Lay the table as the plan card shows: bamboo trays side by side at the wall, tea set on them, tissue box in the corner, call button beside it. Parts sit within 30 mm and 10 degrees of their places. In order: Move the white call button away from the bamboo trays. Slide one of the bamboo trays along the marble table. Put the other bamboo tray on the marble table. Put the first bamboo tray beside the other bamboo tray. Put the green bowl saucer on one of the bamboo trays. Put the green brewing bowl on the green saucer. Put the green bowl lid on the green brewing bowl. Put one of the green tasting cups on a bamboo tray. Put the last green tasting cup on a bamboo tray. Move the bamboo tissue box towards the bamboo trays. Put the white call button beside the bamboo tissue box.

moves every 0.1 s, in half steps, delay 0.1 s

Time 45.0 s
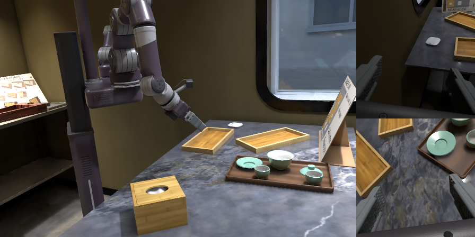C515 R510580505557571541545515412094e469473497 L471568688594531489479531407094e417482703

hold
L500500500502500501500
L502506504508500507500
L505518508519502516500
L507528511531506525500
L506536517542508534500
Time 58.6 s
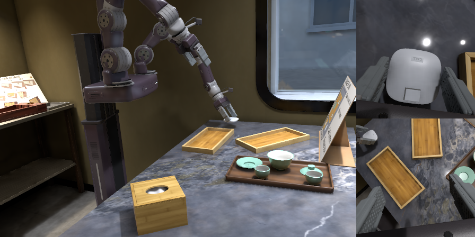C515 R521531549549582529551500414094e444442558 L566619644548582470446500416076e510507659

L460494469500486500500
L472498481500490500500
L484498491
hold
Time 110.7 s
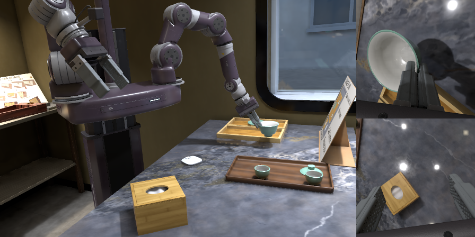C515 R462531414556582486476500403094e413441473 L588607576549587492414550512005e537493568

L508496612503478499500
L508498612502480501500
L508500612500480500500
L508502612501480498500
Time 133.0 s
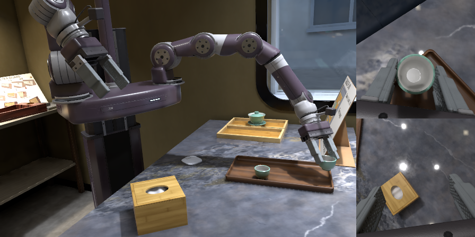C515 R462531413556582486476500403094e413441474 L618611472517579441404500472052e564514520

B483506535
B477508549
B472509560
L498498503500500500500 B468510569
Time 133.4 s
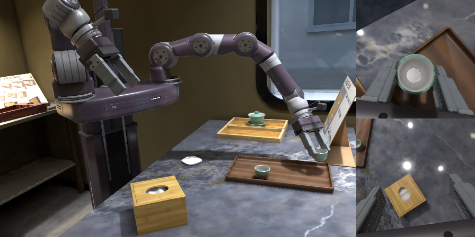C515 R475531427557582494490500401094e417441480 L621611507525579443409500459052e561513546

B466511573
B465511574
B466510572
B469509567
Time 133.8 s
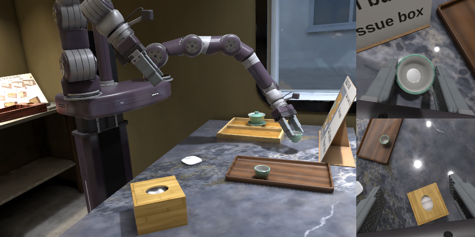C515 R488531449557582505509500400094e423441490 L617612554535579449418500443052e549514585

B473508559
B478507547
B484506533
B492503518
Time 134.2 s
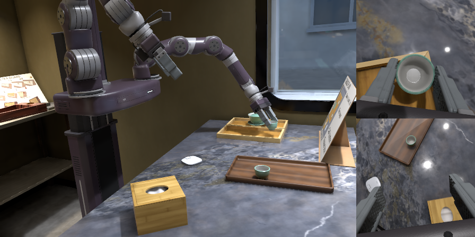C515 R496531469556582515526500403094e425441498 L605611595543579456429500430052e536514610

hold
hold
hold
hold
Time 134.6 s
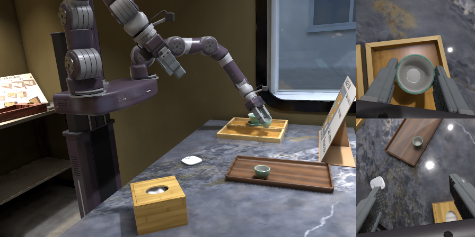C515 R498531470555582515527500404094e425441498 L605612597544579457430500429052e535514611

hold
hold
hold
hold
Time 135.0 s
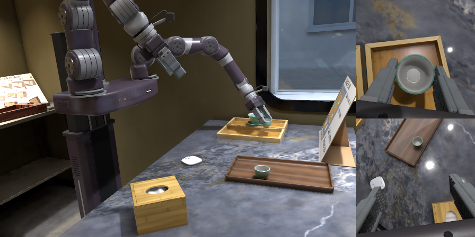C515 R497531470555582515527500404094e425441498 L605611597544579456430500429052e535514612

L497514501
L495528504
L494534506
L496532507501498498500
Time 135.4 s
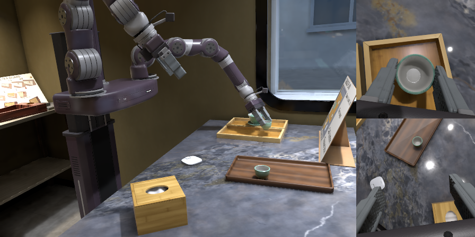C515 R497531470555582515527500404094e425441498 L604616598544579456430500429052e535519612

L497526505
L497518501
L498514499
L497514498
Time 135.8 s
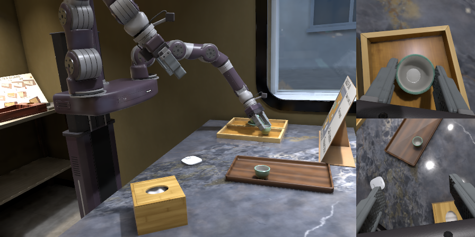C515 R497531470555582515527500404094e425441498 L604621599544579457430500428052e534524612

hold
L497502501500500500516
hold
L498498499
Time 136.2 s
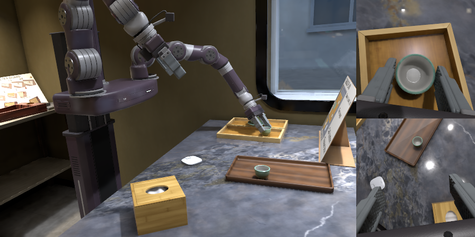C515 R497531470555582515527500404094e425441498 L604623599544579457430500428068e534525612

hold
hold
hold
L494478503
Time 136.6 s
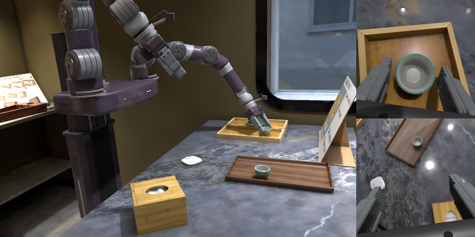C515 R497531470555582515527500404094e425441498 L604623598544579457430500428068e534525612

L488460505
L482454492500502500500
L477460468502504501500
L471470434502508501500
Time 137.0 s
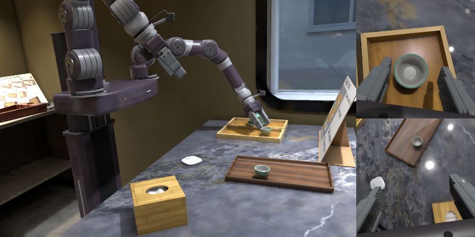C515 R497531470555582515527500404094e425441498 L601615596544579457429500429068e534515611

L467482406500512500503
L463488393500512500500
L463488390500512500500
L461488389499512502500
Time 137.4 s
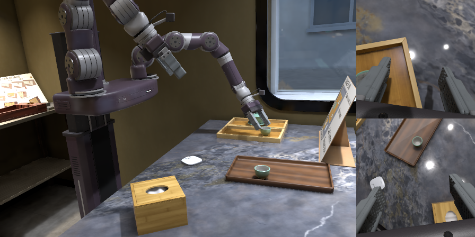C515 R497531470555582515527500404094e425441498 L594612575540579454424501435071e535507599

L463488390499512502500
L463488390500514500500
L463488390500514500500
L462486392500512500503
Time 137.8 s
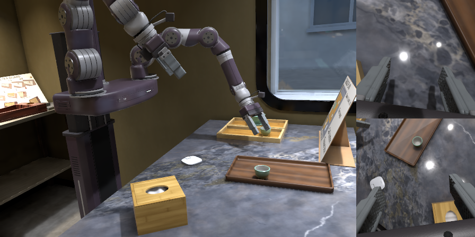C515 R497531470555582515527500404094e425441498 L585610549535580451418501443071e533503584

L463486393500512500500
L463488390499514502500
L464488391499514502500
L463488393500512500500
